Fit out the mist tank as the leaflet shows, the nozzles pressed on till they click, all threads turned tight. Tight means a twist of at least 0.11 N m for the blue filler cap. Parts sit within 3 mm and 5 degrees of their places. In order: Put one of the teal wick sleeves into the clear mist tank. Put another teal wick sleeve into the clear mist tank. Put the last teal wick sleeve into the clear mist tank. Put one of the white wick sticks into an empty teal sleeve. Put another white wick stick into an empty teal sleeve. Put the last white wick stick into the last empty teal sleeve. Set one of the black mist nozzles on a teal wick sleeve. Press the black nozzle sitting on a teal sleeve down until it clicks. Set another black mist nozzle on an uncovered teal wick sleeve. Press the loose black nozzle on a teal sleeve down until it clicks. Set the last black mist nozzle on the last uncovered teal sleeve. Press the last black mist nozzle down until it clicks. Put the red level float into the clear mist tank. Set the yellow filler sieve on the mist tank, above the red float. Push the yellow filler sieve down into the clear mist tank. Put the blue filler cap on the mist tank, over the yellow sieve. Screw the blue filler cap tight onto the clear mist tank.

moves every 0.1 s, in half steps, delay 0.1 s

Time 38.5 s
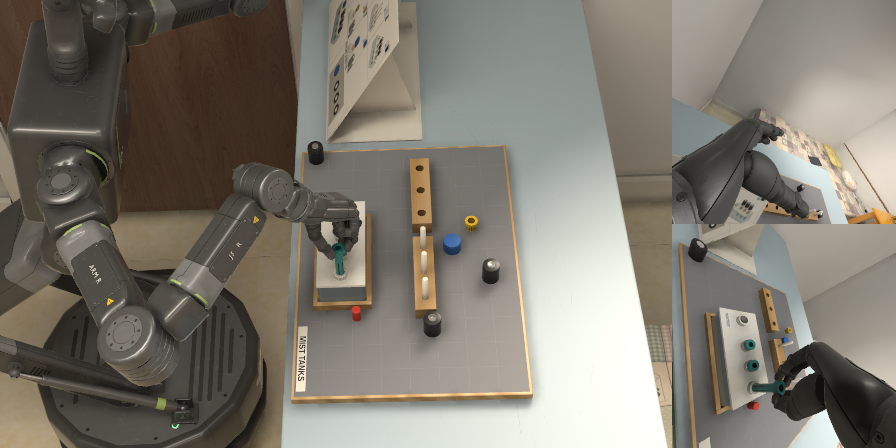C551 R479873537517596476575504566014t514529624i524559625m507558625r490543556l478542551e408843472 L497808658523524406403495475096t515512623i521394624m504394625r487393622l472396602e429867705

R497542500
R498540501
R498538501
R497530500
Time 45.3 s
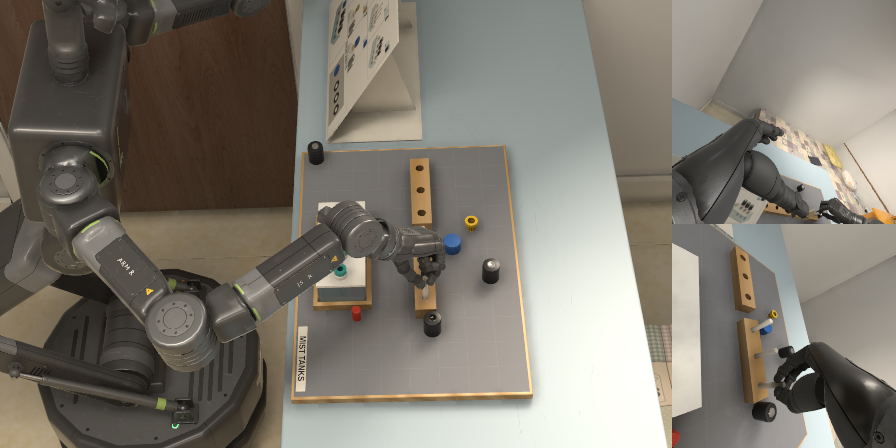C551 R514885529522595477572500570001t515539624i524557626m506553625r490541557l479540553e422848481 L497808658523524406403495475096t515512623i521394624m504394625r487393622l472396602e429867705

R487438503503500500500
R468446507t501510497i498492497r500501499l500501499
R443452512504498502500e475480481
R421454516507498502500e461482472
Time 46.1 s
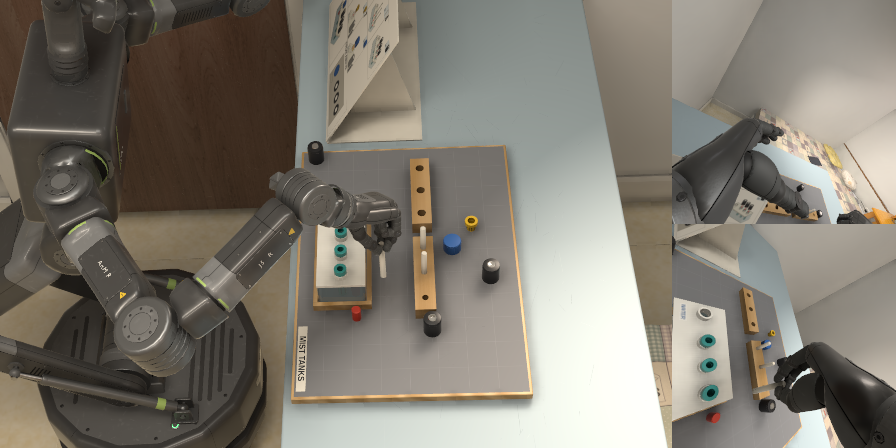C551 R494866533521596483570497571000t515540624i524557626m506553625r490543556l478542551e412842474 L496808658523524406403495475096t515512623i521394624m504394625r487393622l472396602e429867705

R427490517
R447502511
R471506508501500502500
R487504505
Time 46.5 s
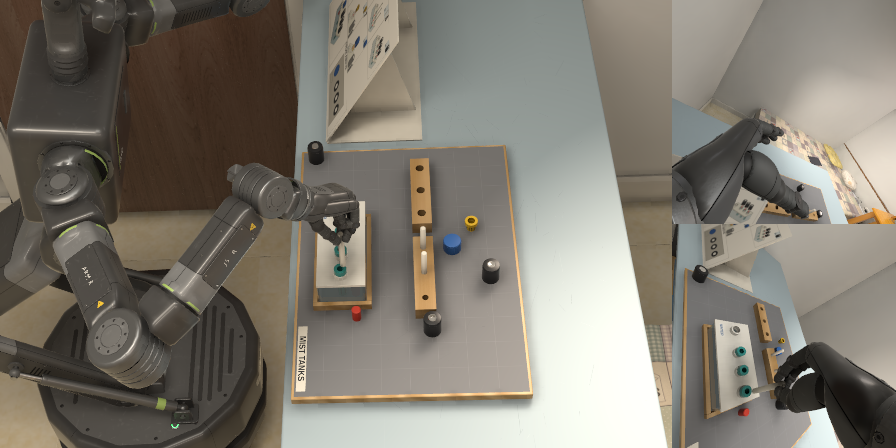C551 R479864536520597486570496571000t515540624i524557626m506553625r489543555l478542551e404842470 L496808658523524406403495475096t515512623i521394624m504394625r487393622l472396602e429867705

R496500501501500502500
hold
hold
R500502497504500499500
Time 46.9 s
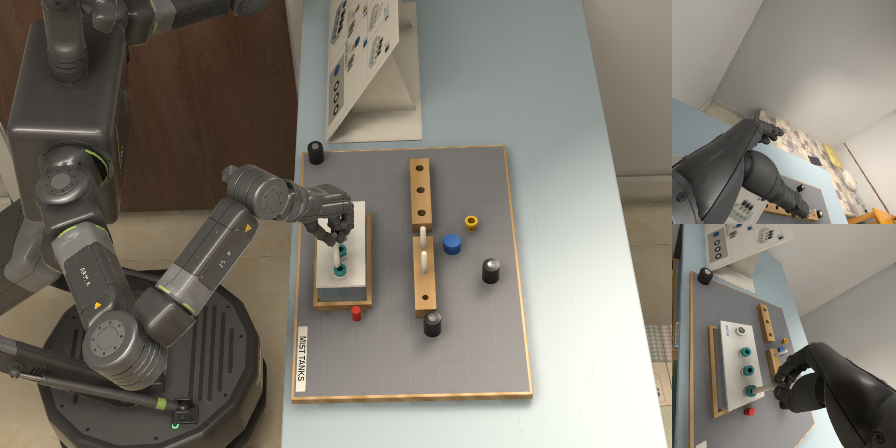C551 R477864537519597487570496571000t515540624i524557626m506553625r489543555l478542551e403842470 L497808658523524406403495475096t515512623i521394624m504394625r487393622l472396602e429867705

R502506496506500498500
R502508496505500496500
R500506500
R498508501
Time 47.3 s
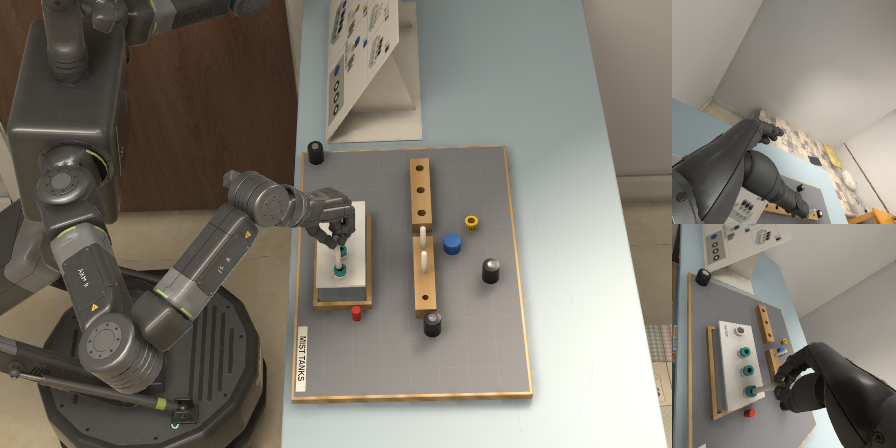C551 R478866536520597490570493571000t515540624i524557626m506553625r489543555l478542551e401843469 L497808658523524406403495475096t515512623i521394624m504394625r487393622l472396602e429867705

R498508501
hold
hold
hold
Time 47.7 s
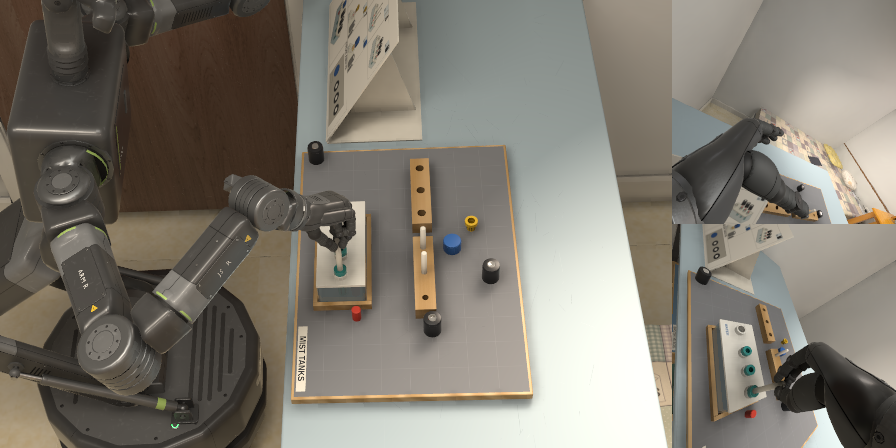C551 R478868536520597490570492571000t515540624i524557626m506553625r489543555l478542551e401844469 L497808658523524406403495475096t515512623i521394624m504394625r487393622l472396602e429867705

hold
hold
Rt503509497i498491497
R498496501
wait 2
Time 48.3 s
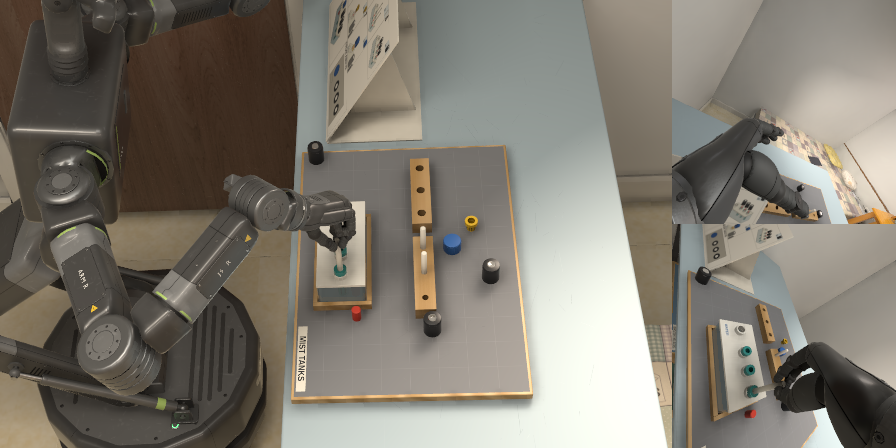C551 R478867536521597490570492571000t515540624i524557626m506552625r489543555l478542551e401843469 L497808658523524406403495475096t515512623i521394624m504394625r487393622l472396602e429867705

R498498501
hold
R498506501
R498520501
R497532500
R497540500
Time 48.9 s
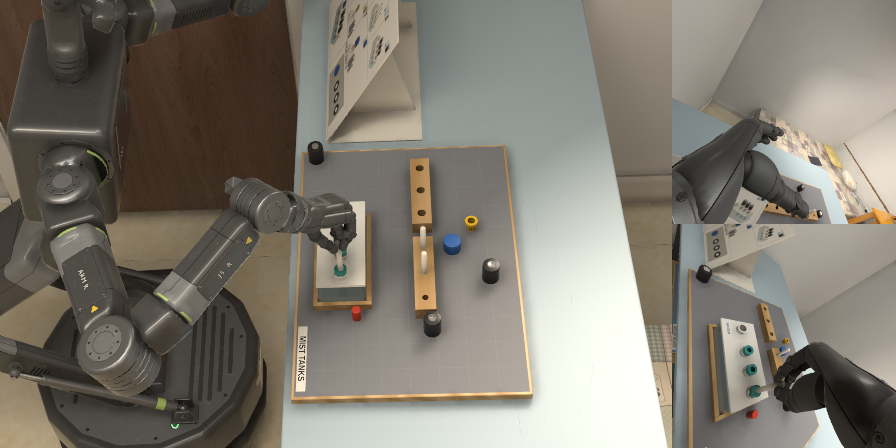C551 R478870537521597490570492571000t515540624i524557626m506552625r489543555l478542551e401844469 L497808658523524406403495475096t515512623i521394624m504394625r487393622l472396602e429867705

R497544500
R498542501
R498534501
R498526501
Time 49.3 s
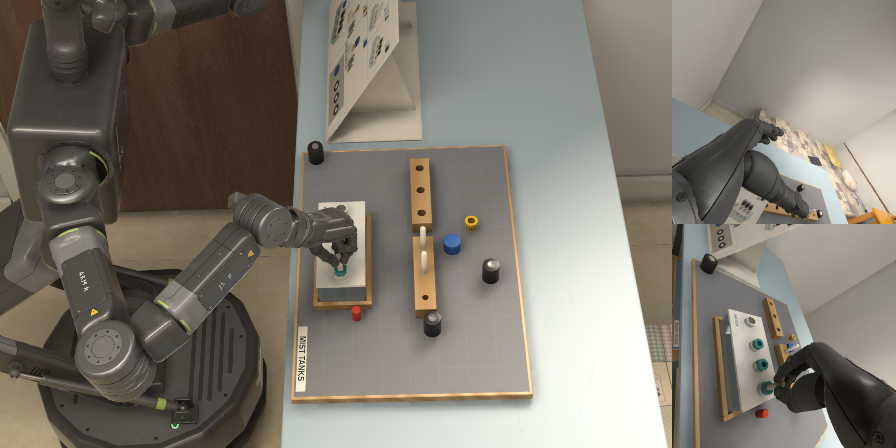C551 R478879536520597490570493571000t515540624i524557626m506552625r489543555l478542551e399846468 L497808658523524406403495475096t515512623i521394624m504394625r487393622l472396602e429867705

R498516501t501505498i499495498m500499499
Rt499500500i500499500m500499500
Rt500499500i500501500m500501500
Rt500499500i500502500m500502500
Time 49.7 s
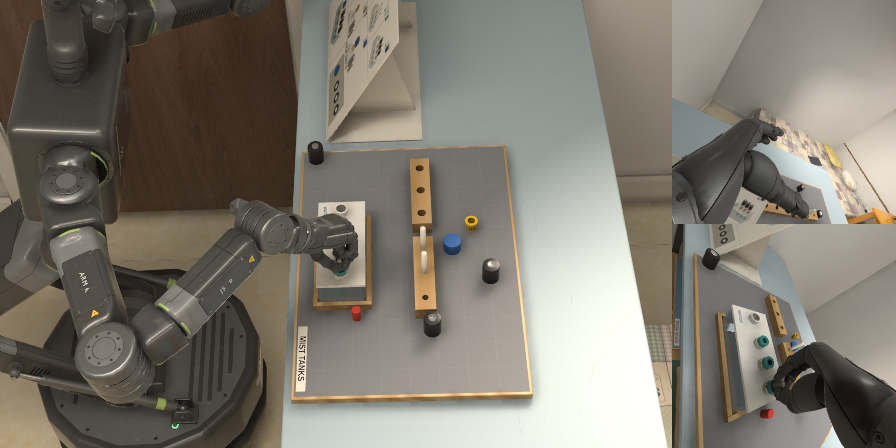C551 R478882537521597490570492571001t515539624i525557626m506553625r489543555l478542551e399847468 L497808658523524406403495475096t515512623i521394624m504394625r487393622l472396602e429867705

Rt500498500i500503500m500503500
Rt500497500i500503500m500504500
Rt500494500i499506499m500510500r500498504l501498502
Ri499503499m500508500l501498503
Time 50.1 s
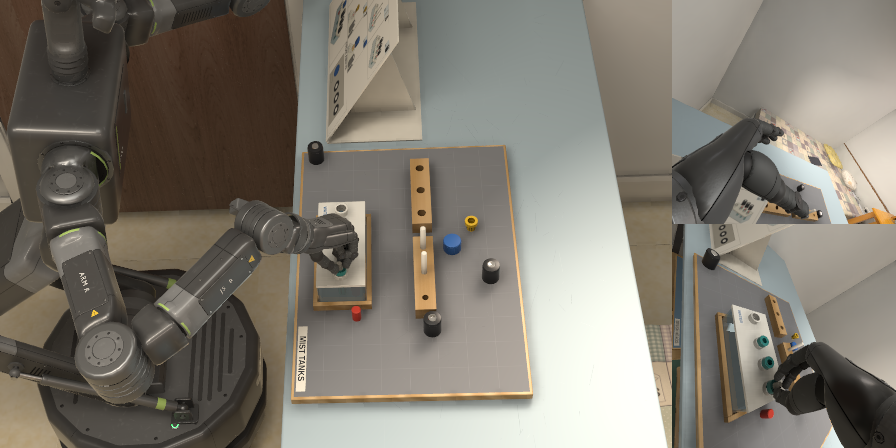C551 R478882537521597490570492571007t515536624i525560626m506556625r489543556l478542551e399847468 L497808658523524406403495475096t515512623i521394624m504394625r487393622l472396602e429867705

Rt500496500r500498507l501498506
Rr500500504
Rr500500503l500499503
Rt500499500r500500502l500500502
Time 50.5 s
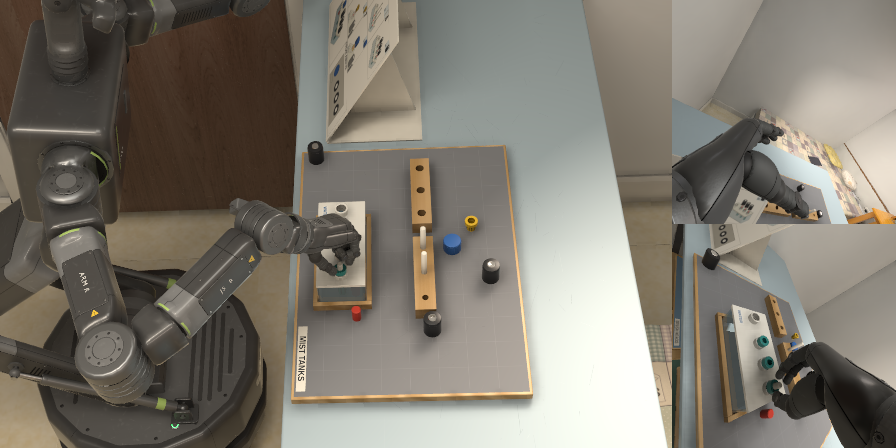C551 R478882537521597490570492571017t515532624i524563625m506563625r490541562l479539557e399847468 L497808658523524406403495475096t515512623i521394624m504394625r487393622l472396602e429867705

Rr500500502
Rr500500502l501500502
Rr500500502
R497494500
R497478500r500499501
R501460502t500498500i500502500m500502500e507484502
R521456507497498500500
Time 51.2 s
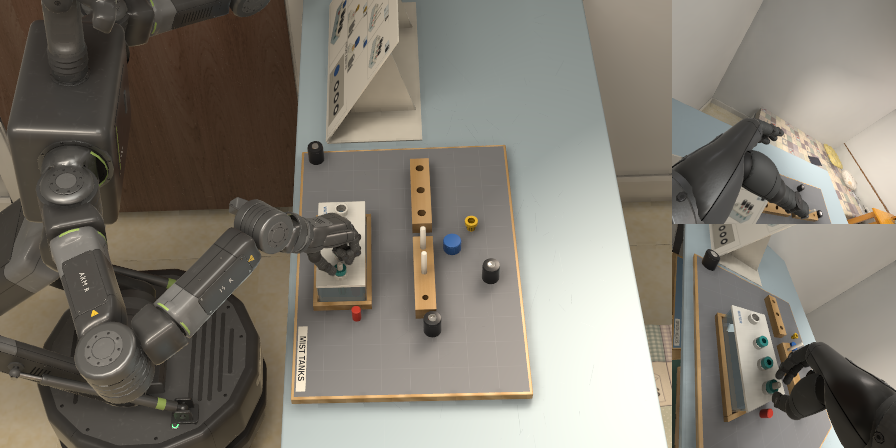C551 R478881536520597490570492571017t515531624i524563625m506563625r490541566l479539560e399847468 L497808658523524406403495475096t515512623i521394624m504394625r487393622l472396602e429867705

R544464511494496499500
R569478514492496499500
R588488518490496497500
R596496519489496496500
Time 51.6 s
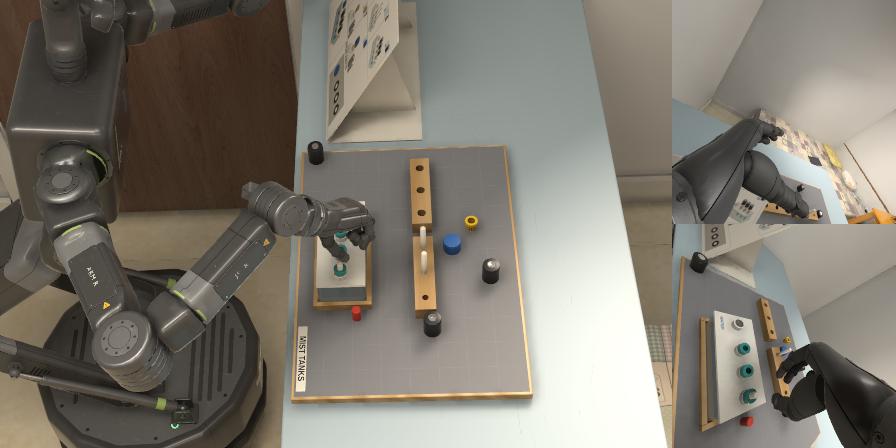C551 R487874538521597488568495573021t515529624i524565625m506565625r490540566l479539560e408845472 L497808658523524406403495475096t515512623i521394624m504394625r487393622l472396602e429867705

R594502520489494496500
R586510516490496497500e567496549
R575516515490496497500
R553518509
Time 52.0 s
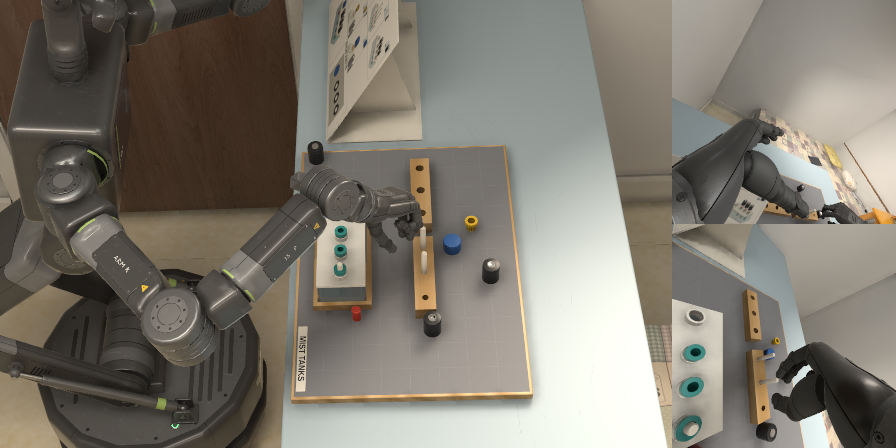C551 R506875542523596482566499575021t515529624i524565625m506565625r490540566l479539560e423845482 L497808658523524406403495475096t515512623i521394624m504394625r487393622l472396602e429867705

R531520507
R511512501
R502504499
hold
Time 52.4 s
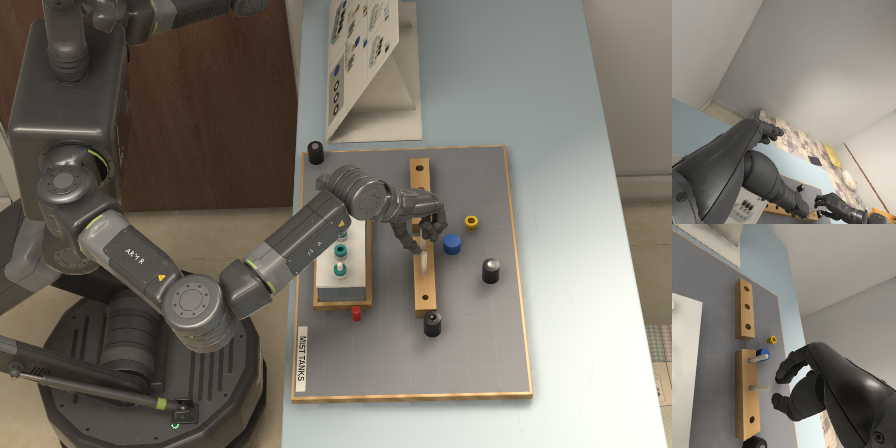C551 R514879544524595479565500576021t515529624i524565625m506565625r490540566l479539560e428845487 L497808658523524406403495475096t515512623i521394624m504394625r487393622l472396602e429867705

hold
hold
R497510500
R497520500
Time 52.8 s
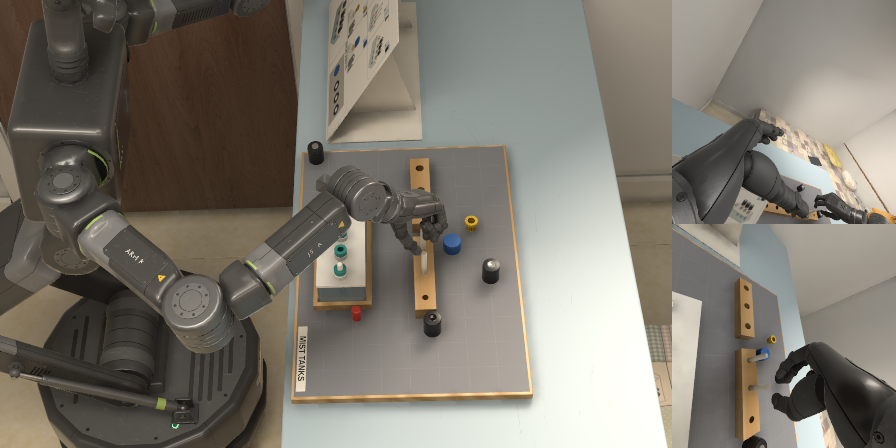C551 R515879544524595479565500576021t515529624i524565625m506565625r490540566l479539560e428846487 L497808658523524406403495475096t515512623i521394624m504394625r487393622l472396602e429867705

R496526498
R497524500
R497524500
R498520501
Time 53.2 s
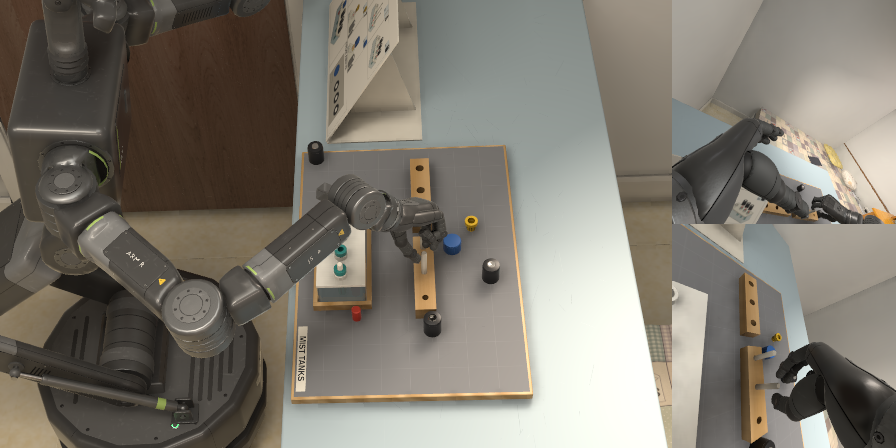C551 R514884544524595479565500576021t515529624i524565625m506565625r490540566l479539560e428848487 L497808658523524406403495475096t515512623i521394624m504394625r487393622l472396602e429867705

hold
R497502500
hold
Rt500505500i500496500m500496500
hold
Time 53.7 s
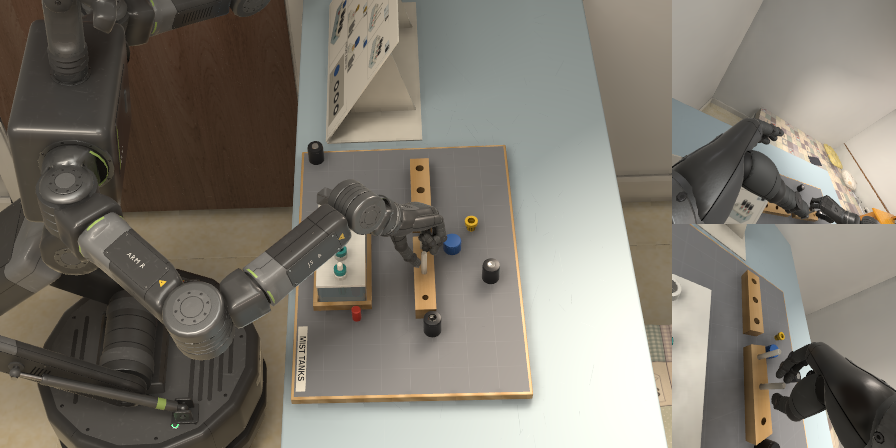C551 R514887544524595479565500576021t515529624i524565625m506565625r490540566l479539560e427849487 L497808658523524406403495475096t515512623i521394624m504394625r487393622l472396602e429867705

Rm500496500
Rt500504500i500496500m500496500
Rt500504500i500496500m500496500
Rt500504500i500496500m500496500
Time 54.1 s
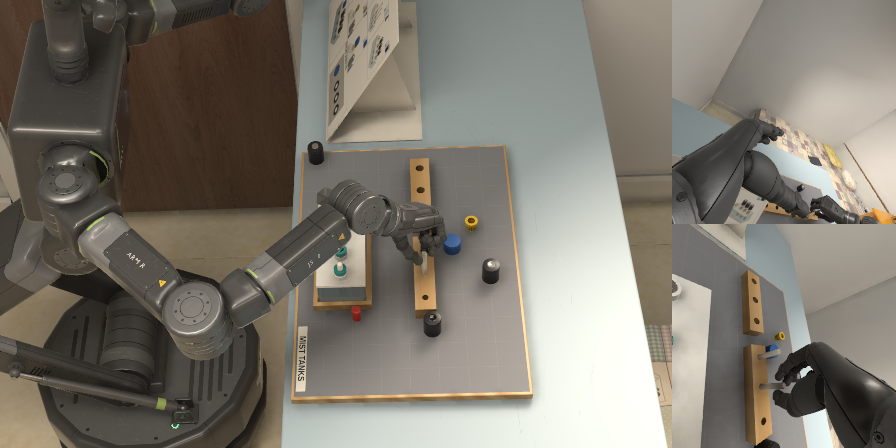C551 R514887544524595479565500576010t515535624i524560625m506560625r490540566l479539560e427849487 L497808658523524406403495475096t515512623i521394624m504394625r487393622l472396602e429867705

Rt500504500i500496500m500495500
Rt500504500i500496500m500495500
Rt500499500i500495500m499500500
Rt500501499i500498500m500499499
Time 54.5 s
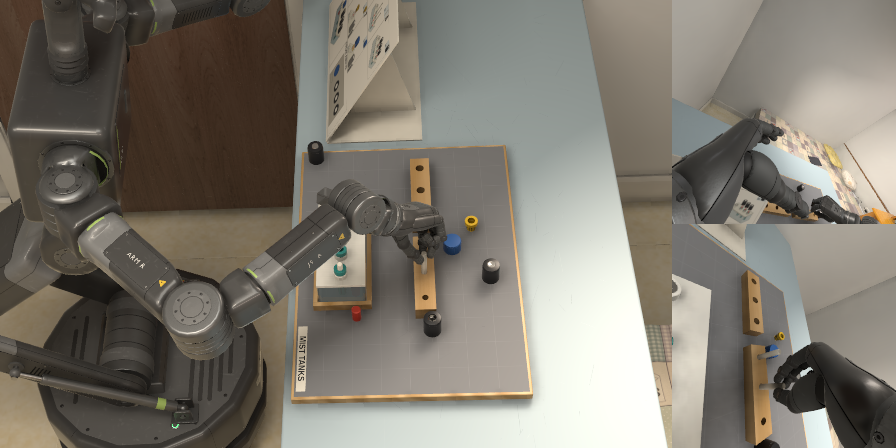C551 R514887544524595479565500576004t515537625i524556625m506556626r490540566l479539560e428849487 L497808658523524406403495475096t515512623i521394624m504394625r487393622l472396602e429867705

Rt501506498i499499499m500497498
Rt501511496i499498498m500495498r500500497l500500498
Rt501509498i499499499m500496499l501500497
Rt501509498i499497499r500500497
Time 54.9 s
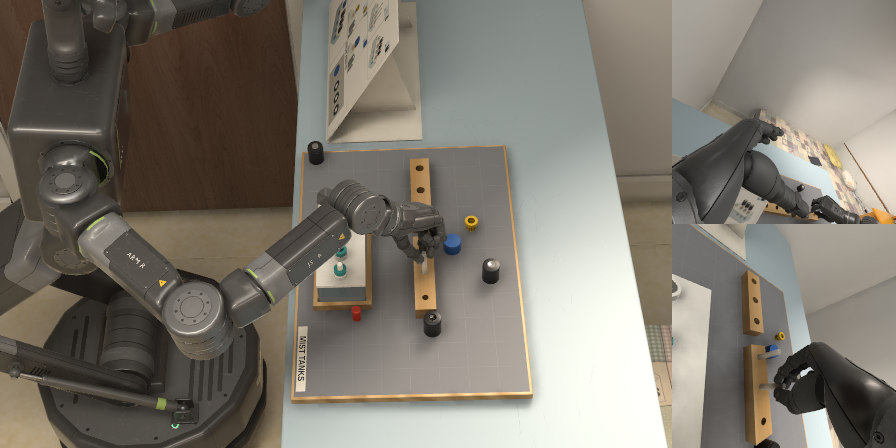C551 R514887544524595479565500576002t515538624i524555625m506555625r490540564l479539559e428849487 L497808658523524406403495475096t515512623i521394624m504394625r487393622l472396602e429867705

Rt501508498i499496499r500500497l501501497
Rm500496498r500500497
Rt500507498l500500498
R498496501m499495498r500501497l500500498
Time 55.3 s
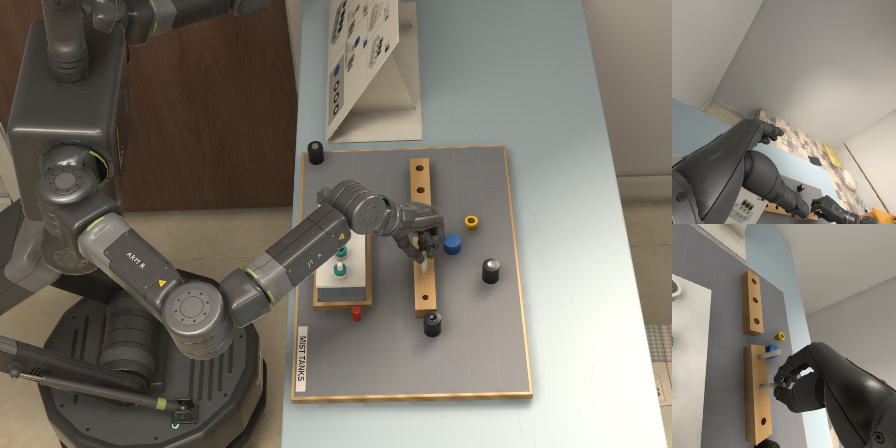C551 R514887544524595479565500576002t515539624i524556625m507556625r490540561l479540555e428849487 L497808658523524406403495475096t515512623i521394624m504394625r487393622l472396602e429867705

R498484501
R497468500
R497450500m500496498r500501498l500501498
R496440501
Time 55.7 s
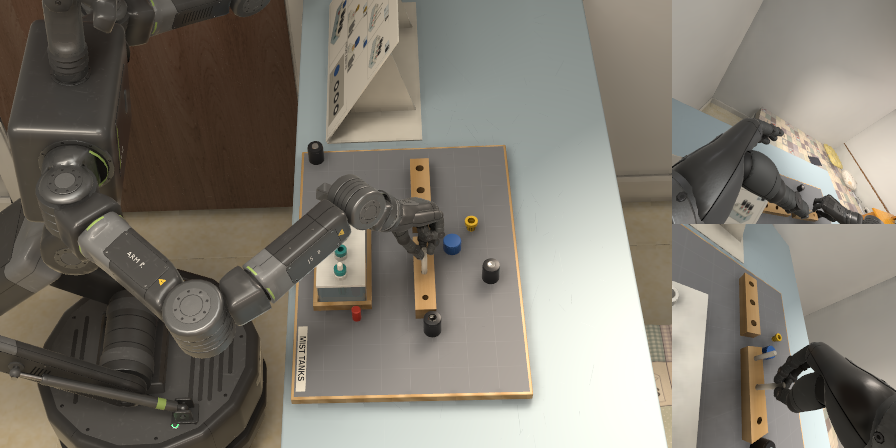C551 R514883544524595479565500576001t515539624i524556625m506555625r490541559l479540553e428848487 L497808658523524406403495475096t515512623i521394624m504394625r487393622l472396602e429867705

R480440503503500500500
R457448503504498502500r500501499l500501499e481478482
R431452506507498502500e467480470
R414456507510498503500e457486465
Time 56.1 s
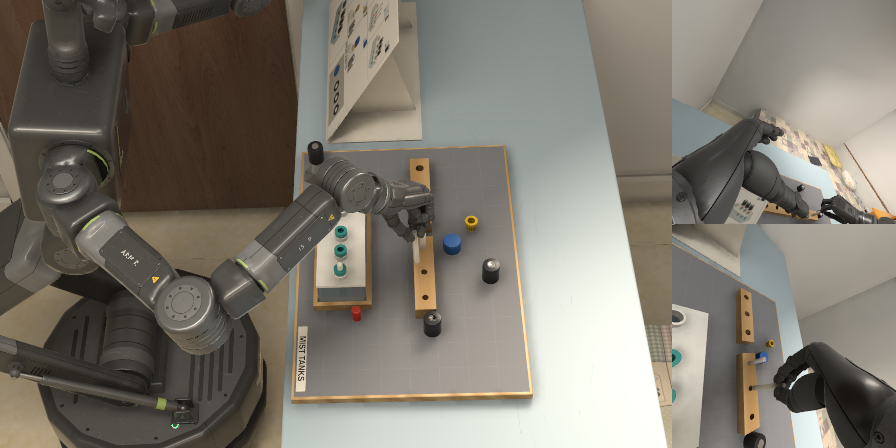C551 R509872544524595481564499577002t515539624i524556625m506555625r490542557l478541551e426844485 L497808658523524406403495475096t515512623i521394624m504394625r487393622l472396602e429867705

R403460510510498503500t501508497e450488463
R402466511508498504500t501509497m500495498e454492467
R407476511508498504500t501510496i499495498m500495497e453494469
R416486510508498504500t501511496r499501499e456500473
